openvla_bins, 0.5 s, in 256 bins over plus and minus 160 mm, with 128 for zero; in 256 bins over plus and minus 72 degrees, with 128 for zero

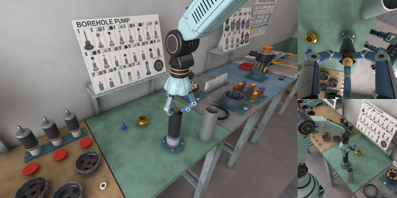R 104 45 555, 4 84 55, 33 51 -80, 28, tips 0 -22 133, 19 11 133, -19 11 132. Base. Camera 1336, -3 -84 -55

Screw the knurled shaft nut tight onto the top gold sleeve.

128 128 128 128 139 135 13 128 130 127 125 126 128 131 128 128 128 128 128
